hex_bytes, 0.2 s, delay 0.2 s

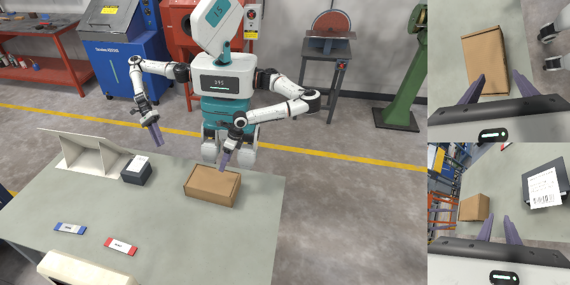R -347 911 1029, 35 68 -64, -67 66 34, 30. L -11 933 879, -30 95 -10, 34 21 92, 80. Base. Camera 1869, -5 67 74, 100 7 0

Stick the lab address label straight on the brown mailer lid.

8A097A74898B82E99FC48800800800800800800601800800800
